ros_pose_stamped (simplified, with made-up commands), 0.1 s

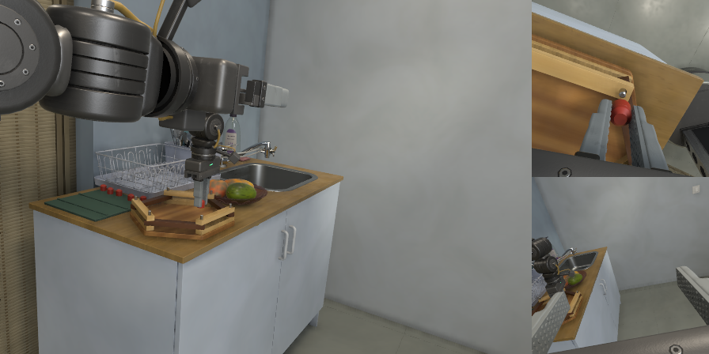R 590 -253 1287, 52 85 -9, 85 -52 0, 110. L 548 353 958, -1 0 -100, -47 -88 0, 20. Base. Camera 568 -764 1311, 13 96 -24, 99 -11 9
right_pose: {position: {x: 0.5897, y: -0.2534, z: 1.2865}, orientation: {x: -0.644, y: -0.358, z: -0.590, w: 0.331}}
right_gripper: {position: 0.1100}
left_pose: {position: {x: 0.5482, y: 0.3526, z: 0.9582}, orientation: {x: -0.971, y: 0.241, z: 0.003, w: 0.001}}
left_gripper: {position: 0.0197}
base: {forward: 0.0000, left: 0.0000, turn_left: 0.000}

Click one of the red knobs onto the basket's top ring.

right_pose: {position: {x: 0.5886, y: -0.2520, z: 1.2873}, orientation: {x: -0.644, y: -0.358, z: -0.590, w: 0.331}}
left_pose: {position: {x: 0.5521, y: 0.3493, z: 0.9461}, orientation: {x: -0.971, y: 0.241, z: 0.000, w: 0.001}}
left_gripper: {position: 0.0000}
